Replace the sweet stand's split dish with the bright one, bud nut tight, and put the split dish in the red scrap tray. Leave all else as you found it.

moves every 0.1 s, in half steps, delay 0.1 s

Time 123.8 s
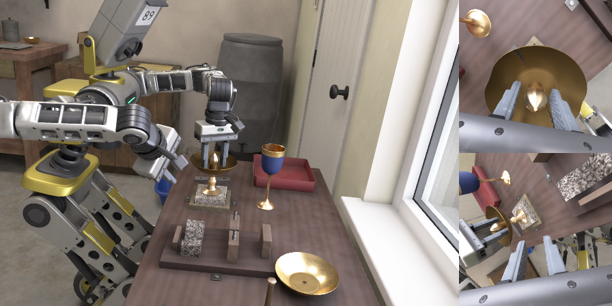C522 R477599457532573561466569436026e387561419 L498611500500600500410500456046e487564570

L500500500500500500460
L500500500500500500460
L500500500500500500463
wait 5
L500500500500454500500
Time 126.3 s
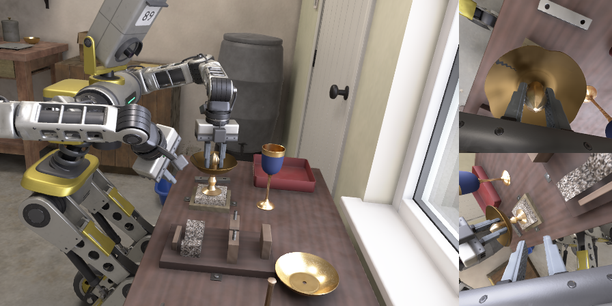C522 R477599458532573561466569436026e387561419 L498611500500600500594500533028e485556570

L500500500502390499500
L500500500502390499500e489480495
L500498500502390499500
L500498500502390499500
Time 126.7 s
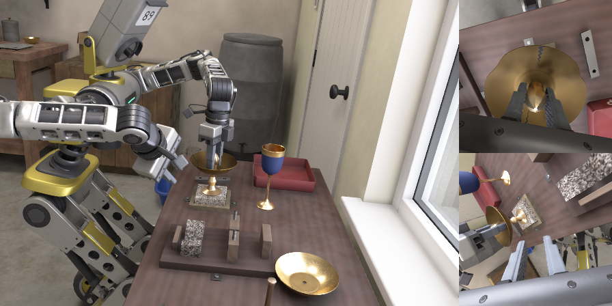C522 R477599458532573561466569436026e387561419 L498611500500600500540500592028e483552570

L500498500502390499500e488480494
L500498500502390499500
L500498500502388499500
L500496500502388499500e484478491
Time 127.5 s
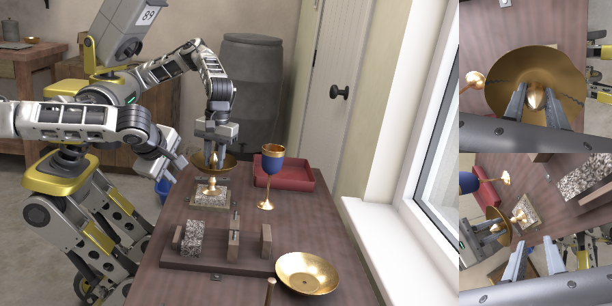C522 R477599458532573561466569436026e387561419 L498611500500600500405500532028e478544568

L500494500500476500500
hold
hold
L500496500500504500512
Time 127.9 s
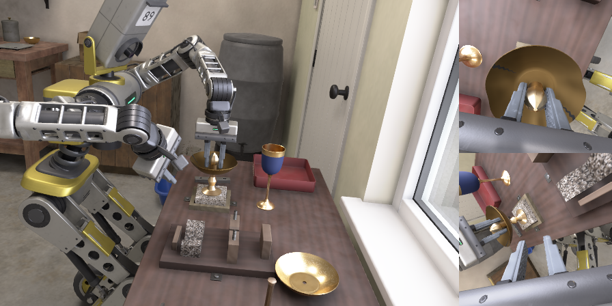C522 R477599457532573561466569436026e387561419 L498611500500600500400500503028e476543567

L500498500500514500500
L500498500500552500500e506506501
L498504501501590502500
L498504501501606502500
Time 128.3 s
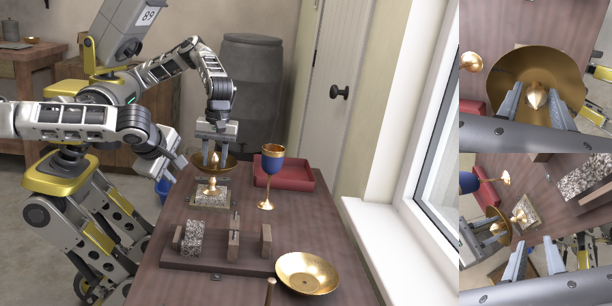C522 R477599457532573561466569436026e387561419 L499610500500600500405500530040e478544568

L500502500500608500500e513518505
L500500500500608500500
L500500500500608500500
L500500500500610500500e509514503
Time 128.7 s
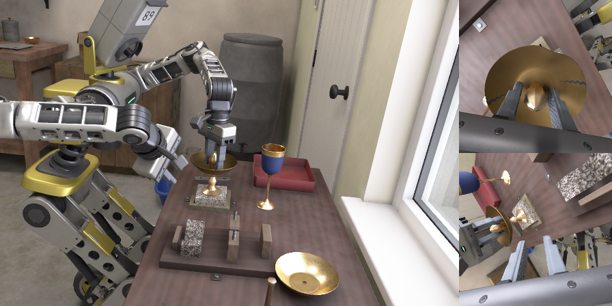C522 R477599457532573561466569436026e387561419 L498611500500600500447500585040e480547569

L500500500501610502500
L500500500500608500500
L500502500500608500500e509518503
L500500500500610500500
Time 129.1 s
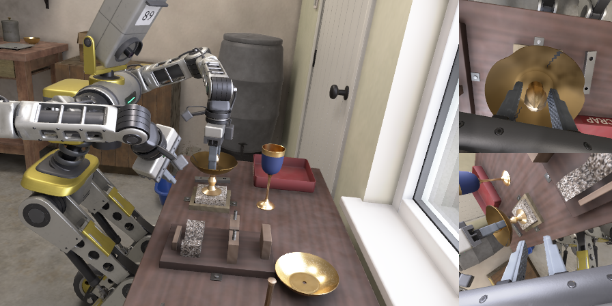C522 R477599457532573561466569436026e387561419 L499611500500600500535500594040e483552570

L500500500500610500500e507514503
L500500500501608502500
L500500500501608502500
L500500500500610500500e504512499
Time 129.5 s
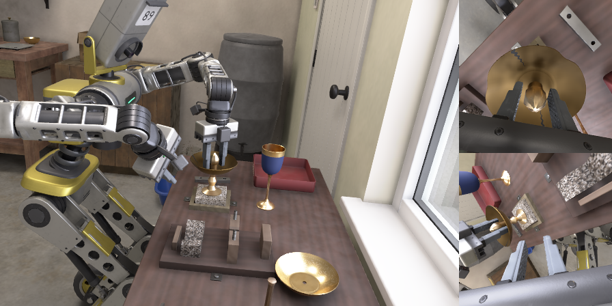C522 R477599458532573561466569436026e387561419 L499611500500600500588500547040e484555570

L501500502500610500500
L500500500500608500500
L499500498500608500500e503508501
L500500500500610500500
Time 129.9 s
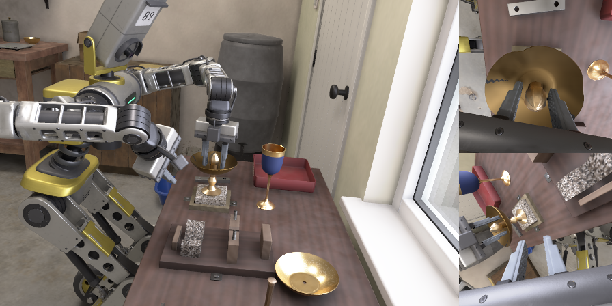C522 R477599457532573561466569436026e387561419 L499611500500600500595500468040e485558570

L500500500500610500500
L500502500500608500500e503508501
L500500500500608500500
L500500500500610500500
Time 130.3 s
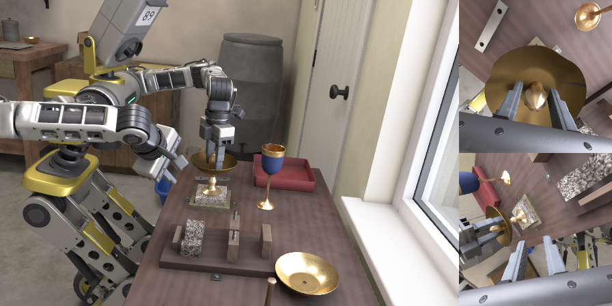C522 R477599457532573561466569436026e387561419 L499611500500600500542500409040e486560571

L500500500501610502500
L500500500500608500500e502506499
L500500500500608500500
L500500500500610500500
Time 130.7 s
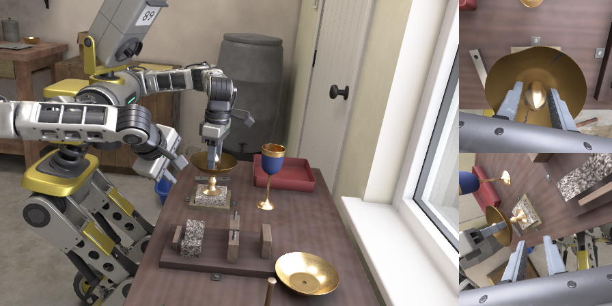C522 R477599457532573561466569436026e387561419 L498611500500600500462500407040e487563570

L500500500500602500460e502504499
L500500500500568500500
L500498500500522500500
L500498500500462500500
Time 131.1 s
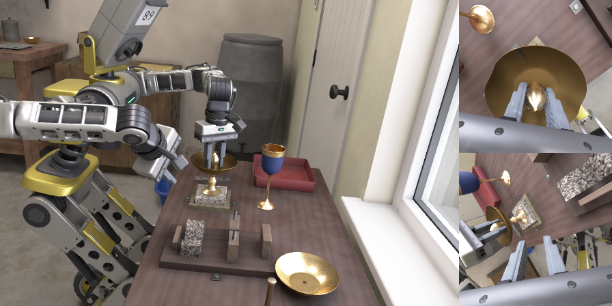C522 R477599457532573561466569436026e387561419 L498611500500600500411500454028e487564570

L500498500500414500500
L500498500500394500500e497488499
L500498500500390500500
L500498500500390500500
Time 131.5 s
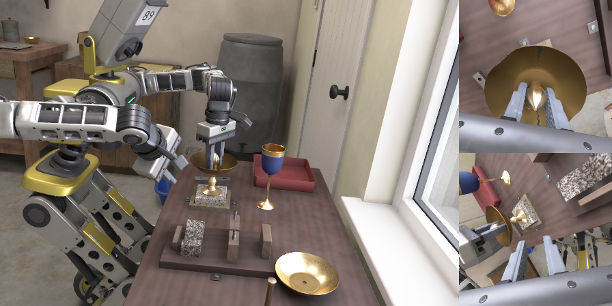C522 R477599458532573561466569436026e387561419 L498611500500600500454500411028e487562570

L500498500500390500500e497488502
L500498500499390498500
L500498500501388497500
L500498500500388500500e496486498
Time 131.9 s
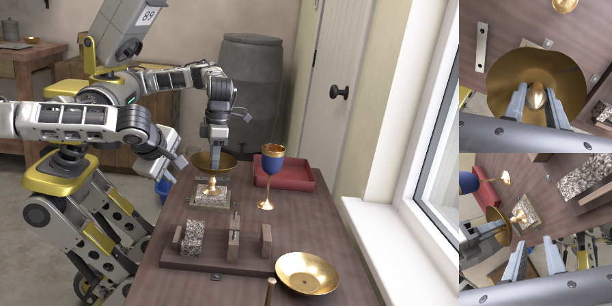C522 R477599457532573561466569436026e387561419 L498611500500600500534500406028e486561570

L500498500500390500500
L500498500500390500500
L500498500502390499500e494486502
L500498500502390499500
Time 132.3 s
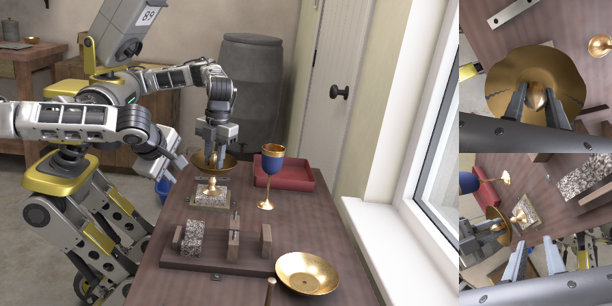C522 R477599457532573561466569436026e387561419 L498611500500600500588500453028e486559570

L500498500502390499500
L500498500499390498500e494482499
L500498500501388497500
L500498500501388497500
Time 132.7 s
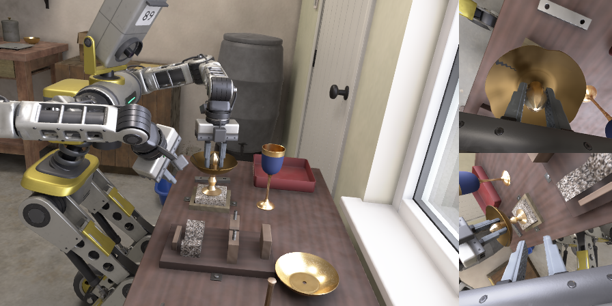C522 R477599457532573561466569436026e387561419 L498611500500600500591500542028e484555570

L500498500502390499500e491482497
L500498500502390499500
L500498500501390497500
L501498502501390497500e489478495
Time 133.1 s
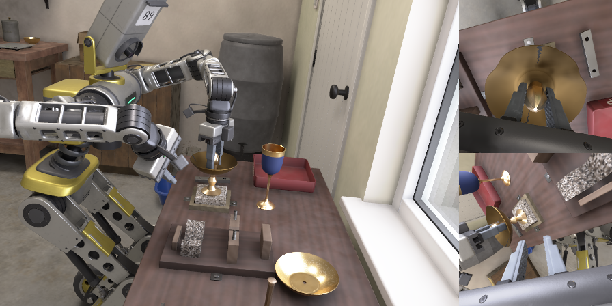C522 R477599458532573561466569436026e387561419 L498611500499600500540500592028e483552570

L500498500502390499500
L500496500502390499500
L500496500502390499500e485478493
L500496500502388499500
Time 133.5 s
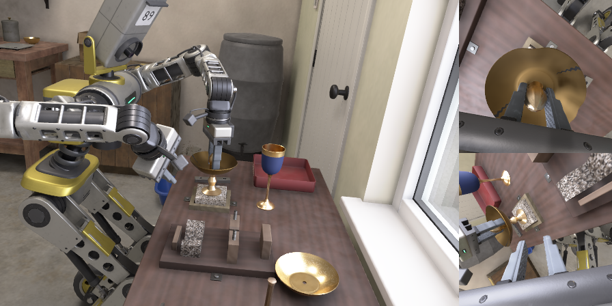C522 R477599457532573561466569436026e387561419 L498611500500600500451500587028e480547569

L500496500502388499500e481476494
L499496503500390500500
L501494502500398500500
L500494500502436499500
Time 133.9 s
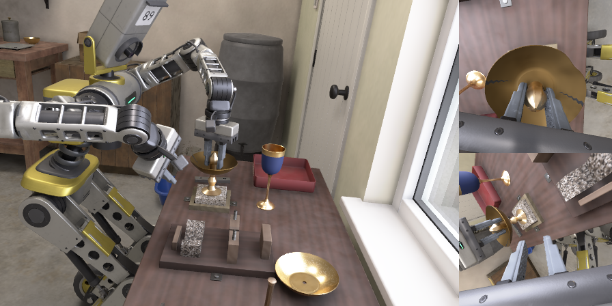C522 R477599457532573561466569436026e387561419 L498611500500600500405500532028e478544568

L500494500500476500500
hold
hold
hold
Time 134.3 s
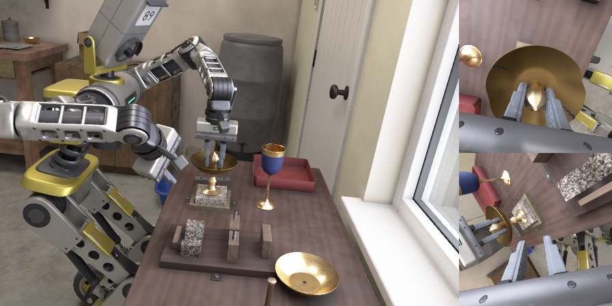C522 R477599457532573561466569436026e387561419 L499611500500600500400500503028e477543568

L500496500502504499512
L500498500500514500500
L498500501500552500500e503502501
L498504501501588502500
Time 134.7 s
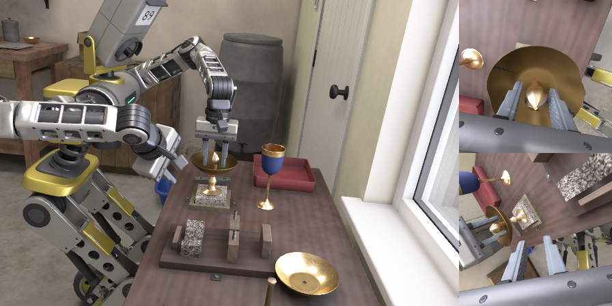C522 R477599458532573561466569436026e387561419 L499610500500600500402500521040e477543568

L499502498501606502500
L500500500500608500500e513520505
L500500500500608500500
L498500501500610500500
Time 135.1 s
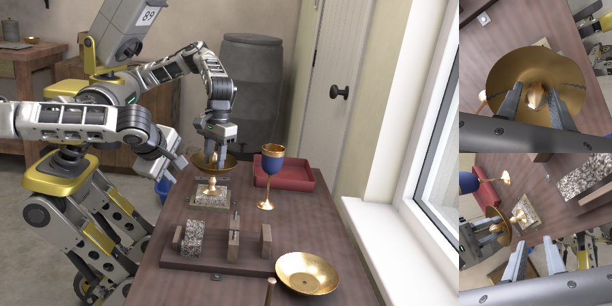C522 R477599458532573561466569436026e387561419 L499610500500600500438500579040e480547569

L500500500500610500500e511516505
L500500500500610500500
L500500500501608502500e507514500
L500502500501608502500
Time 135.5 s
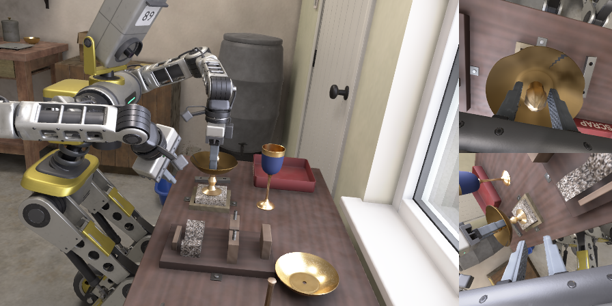C522 R477599457532573561466569436026e387561419 L498610500500600500526500597040e483551570

L500500500500610500500
L500500500500610500500e507514503
L500500500500608500500
L500500500500608500500
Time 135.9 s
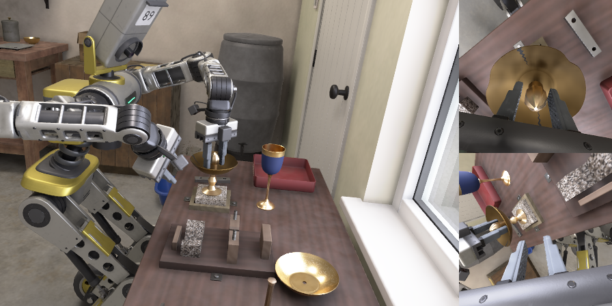C522 R477599458532573561466569436026e387561419 L499610500500600500583500556040e484554570

L500500500500610500500e504512499
L500500500500610500500
L500500500501608502500
L500500500501608502500e502508499
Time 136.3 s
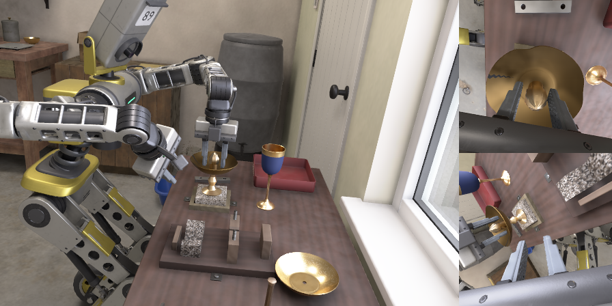C522 R477599458532573561466569436026e387561419 L499610500500600500595500468040e485559571

L500500500500610500500
L500500500499610498500
L500502500500608500500
L500500500500608500500e502506499
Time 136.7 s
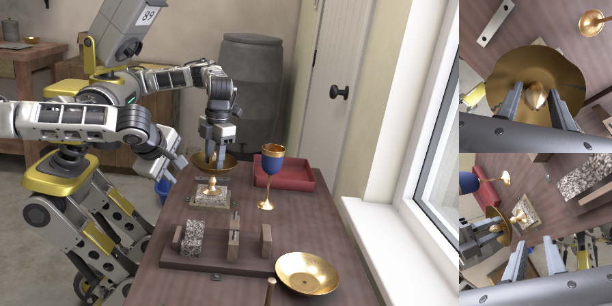C522 R477599458532573561466569436026e387561419 L499610500500600500542500409040e486561571

L499500498500610500500
L500500500500610500500
L500500500500608500500e502506499
L500500500500608500500
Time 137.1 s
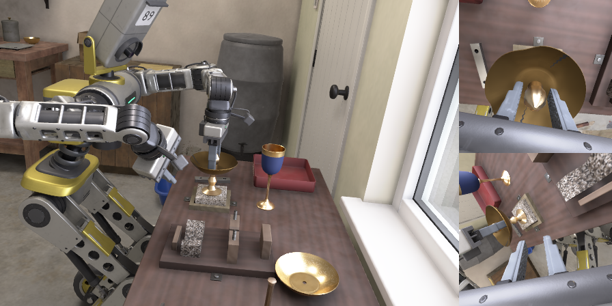C522 R477599457532573561466569436026e387561419 L498610500500600500472500404040e487562570

L500500500500610500500
L500500500501604502460
L500500500500568500500e500500500
L500500500500522500500
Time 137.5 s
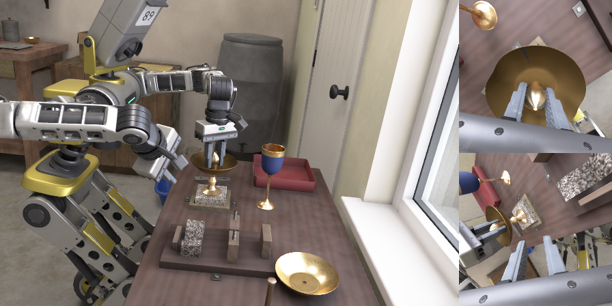C522 R477599458532573561466569436026e387561419 L499610500500600500412500453028e487564570

L500500500500462500500
L500500500500414500500
L500500500500394500500e498490501
L500500500500390500500
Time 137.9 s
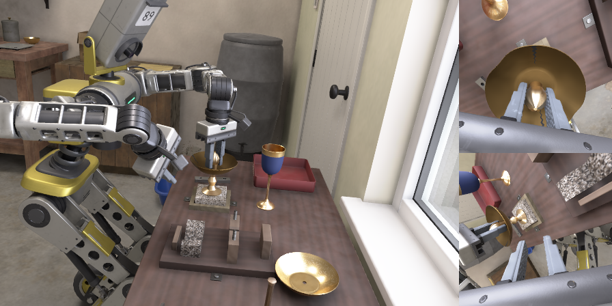C522 R477599457532573561466569436026e387561419 L498610500500600500437500423028e487564570

L500500500502388499500
L500500500502388499500e496488498
L500500500501390497500
L500500500502390499500
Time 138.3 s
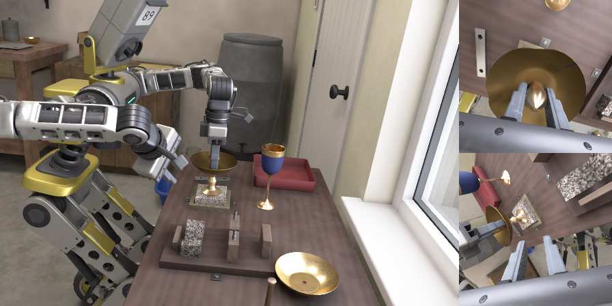C522 R477599458532573561466569436026e387561419 L498610500500600500515500401028e486561570

L500500500500390500500e497490499
L500500500500390500500
L500500500502390499500
L500500500500390500500e494484499
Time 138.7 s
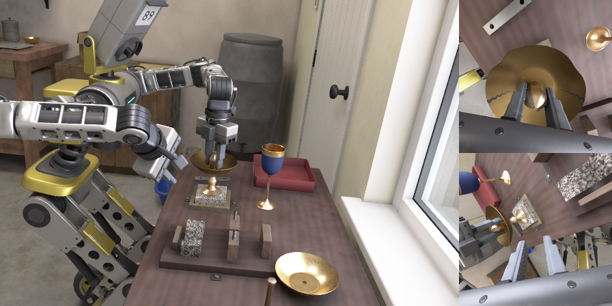C522 R477599458532573561466569436026e387561419 L498610500500600500588500452028e486559570

L500500500500388500500
L500500500502388499500
L500500500500390500500e494484499
L500500500499390498500
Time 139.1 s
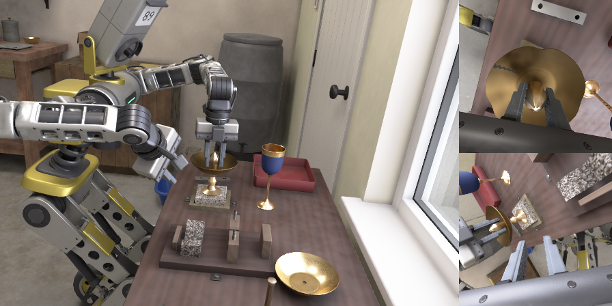C522 R477599458532573561466569436026e387561419 L498610500500600500597500523028e485557570

L500500500502390499500
L500500500502390499500e492484498
L500500500501390497500
L500498500502390499500
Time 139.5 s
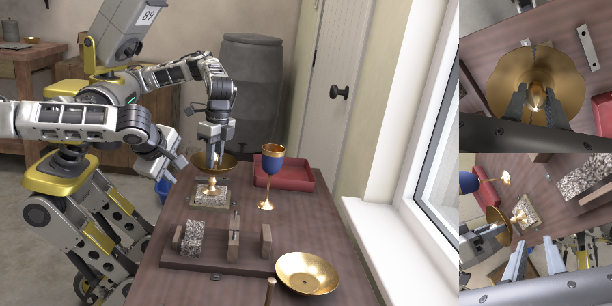C522 R477599458532573561466569436026e387561419 L498610500500600500549500587028e483553570

L500498500502390499500e488480496
L500498500502388499500
L500498500502388499500
L500496500502390499500e487478495
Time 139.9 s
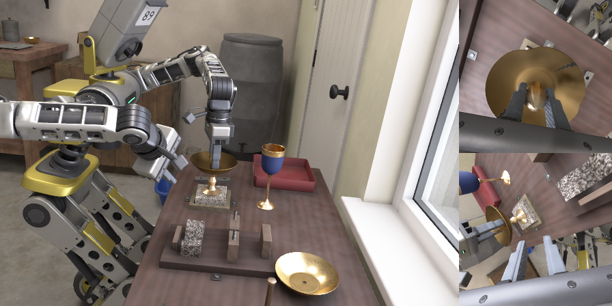C522 R477599458532573561466569436026e387561419 L498610500500600500469500595028e482550570

L500496500502390499500
L500496500502390499500e483476492
L500496500502390499500
L501496502502396499500
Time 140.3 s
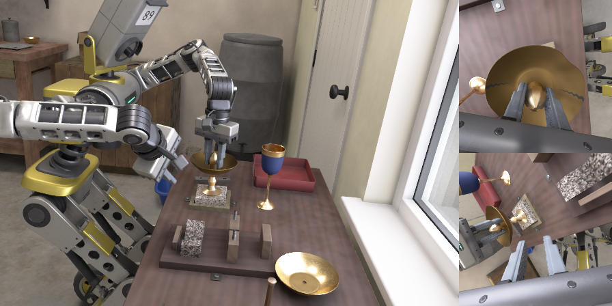C522 R477599457532573561466569436026e387561419 L498610500500600500409500542028e479545568

L501496502500434500500
hold
hold
hold
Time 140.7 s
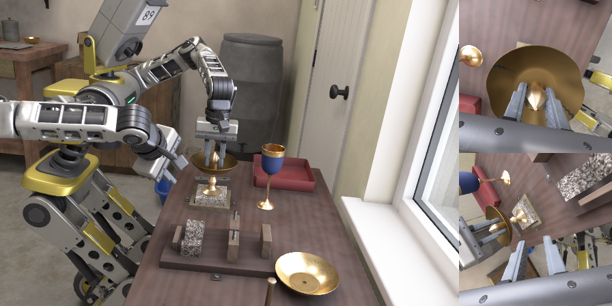C522 R477599457532573561466569436026e387561419 L499610500500600500400500504028e477543568

L500496500500504500512
L500498500500514500500
L498500501500550500500e503504501
L498502501500588500500
L500502500500606500500
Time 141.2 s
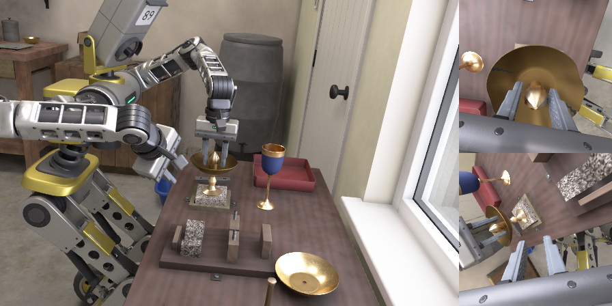C522 R477599457532573561466569436026e387561419 L498610500500600500404500530040e478545568

L500502500501610502500e512520504
L500500500503610501500
L499500498500608500500
L500502500500608500500e511516505
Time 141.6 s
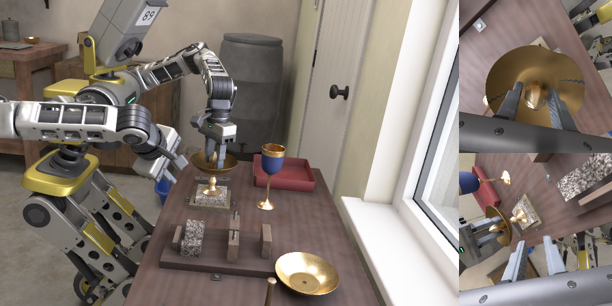C522 R477599457532573561466569436026e387561419 L499610500500600501447499585040e481548569

L500500500500610500500
L500500500500610500500
L500500500501608502500e507516503
L500500500501608502500
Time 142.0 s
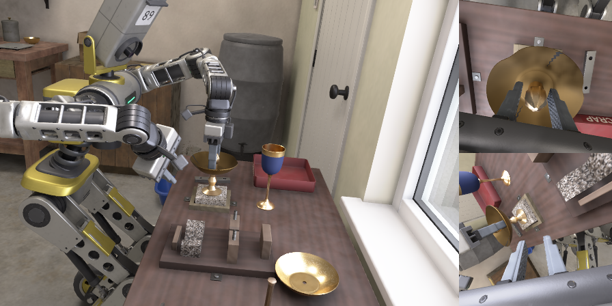C522 R477599457532573561466569436026e387561419 L498610500500600500526500597040e483552570

L499500498500610500500e506514501
L501502502500610500500
L500500500500608500500e504510502
L500500500501608502500
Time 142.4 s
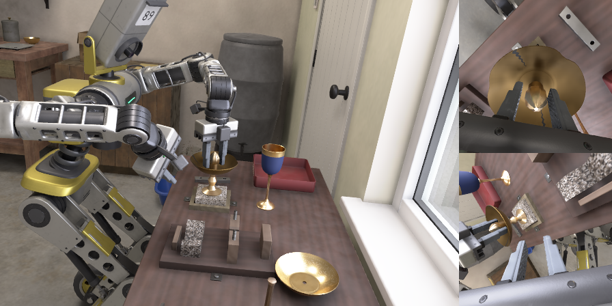C522 R477599458532573561466569436026e387561419 L498610500500600500593500538040e485556570

L500498500500610500500
L500500500500610500500e504512499
L500500500500608500500
L499500498500608500500
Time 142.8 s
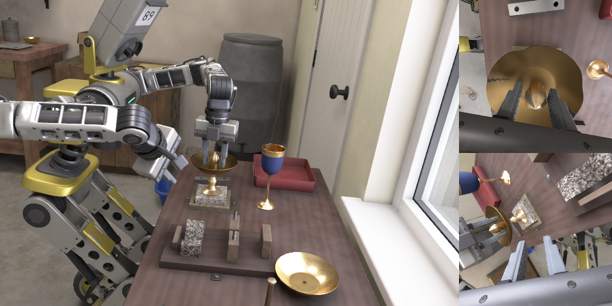C522 R477599458532573561466569436026e387561419 L499610500500600500595500468040e485558571

L500500500500610500500e503508501
L501502502500610500500
L500500500500608500500
L500500500501608502500e501508497
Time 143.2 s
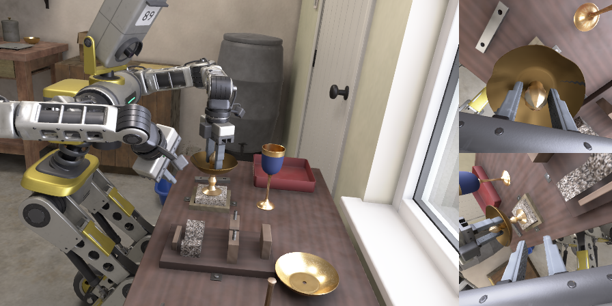C522 R477599457532573561466569436026e387561419 L499610500500600500541500409040e486561571

L500500500501610502500
L500500500500610500500
L499500498500610500500e501506502
L500500500500608500500
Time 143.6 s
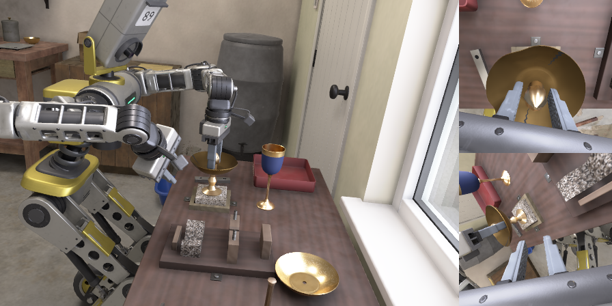C522 R477599457532573561466569436026e387561419 L499610500500600500462500408040e487563570

L500500500500602500460
L500500500500568500500
L500500500500522500500
L500500500500462500500e498492501
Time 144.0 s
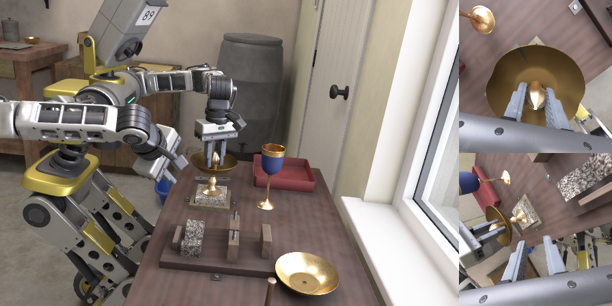C522 R477599458532573561466569436026e387561419 L499610500500600501412501453028e487565570

L500500500500414500500
L500500500500394500500
L500500500500390500500e497488499
L500500500499390498500
